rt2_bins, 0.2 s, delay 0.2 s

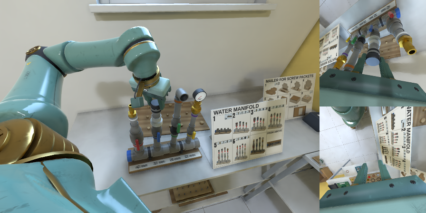R 601 -118 453, -1 -1 -100, 60 80 -1, 32. L 364 296 362, 33 8 -94, -23 97 1, 38. Base. Head 41 40. Camera 112 57 641, 58 51 -64, 66 -75 0

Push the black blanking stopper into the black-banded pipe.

0 128 128 128 128 128 128 181 128 128 128 128 128 128 125 128 128 128 128 128
